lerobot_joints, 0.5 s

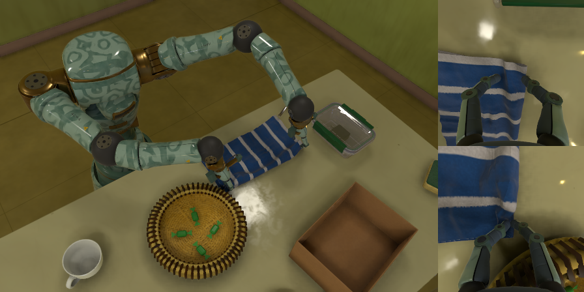R joints 94 -20 -80 49 76 -78 58, 451 218 16, 17 27 -95, 97 15 21, 0, tips 0 -6 98, 0 4 99. L joints -30 122 13 77 -70 71 9, 404 473 30, -3 20 -98, 99 16 0, 25, tips 0 18 96, 0 -18 97. Torso joints 261. Camera 889 -52 902, -52 28 -81, 43 90 4
{"right_j1.pos": 94.4, "right_j2.pos": -19.6, "right_j3.pos": -79.7, "right_j4.pos": 49.5, "right_j5.pos": 76.2, "right_j6.pos": -78.1, "right_j7.pos": 58.0, "right_grip.pos": 0, "right_thumb_x.pos": 0.0, "right_thumb_y.pos": -5.8, "right_thumb_z.pos": 98.4, "right_index_x.pos": 0.0, "right_index_y.pos": 3.9, "right_index_z.pos": 98.9, "left_j1.pos": -29.5, "left_j2.pos": 122.4, "left_j3.pos": 12.8, "left_j4.pos": 77.0, "left_j5.pos": -69.6, "left_j6.pos": 71.1, "left_j7.pos": 8.8, "left_grip.pos": 30, "left_thumb_x.pos": 0.0, "left_thumb_y.pos": 18.3, "left_thumb_z.pos": 96.3, "left_index_x.pos": 0.0, "left_index_y.pos": -17.6, "left_index_z.pos": 96.6, "t1.pos": 261.1}

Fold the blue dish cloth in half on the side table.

{"right_j1.pos": 94.4, "right_j2.pos": -19.6, "right_j3.pos": -79.7, "right_j4.pos": 49.5, "right_j5.pos": 76.2, "right_j6.pos": -78.1, "right_j7.pos": 58.0, "right_grip.pos": 0, "right_thumb_x.pos": 0.0, "right_thumb_y.pos": 15.2, "right_thumb_z.pos": 85.9, "right_index_x.pos": 0.0, "right_index_y.pos": -24.5, "right_index_z.pos": 79.2, "left_j1.pos": -31.4, "left_j2.pos": 122.3, "left_j3.pos": 12.8, "left_j4.pos": 77.5, "left_j5.pos": -69.8, "left_j6.pos": 69.1, "left_j7.pos": 9.7, "left_grip.pos": 16, "left_thumb_x.pos": 0.0, "left_thumb_y.pos": 11.7, "left_thumb_z.pos": 94.4, "left_index_x.pos": 0.0, "left_index_y.pos": -8.3, "left_index_z.pos": 94.2, "t1.pos": 261.1}
